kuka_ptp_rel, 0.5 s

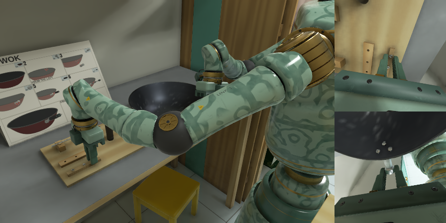R joints 57 -11 -66 99 103 -129 -26, 310 162 101, -16 30 -94, -30 -92 -25, 22. L joints 58 50 -40 67 98 -114 -62, 546 475 32, 1 1 -100, -97 23 0, 14. Torso joints 285. Base. Camera 24 830 537, 49 -71 -50, -82 -57 1

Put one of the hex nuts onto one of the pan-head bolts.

R: GRIP(0.0)
L: PTP_REL {A1 0.22, A2 -0.14, A3 -0.02, A4 -0.38, A5 0.00, A6 -0.13, A7 -0.49}
L: GRIP(0.0)
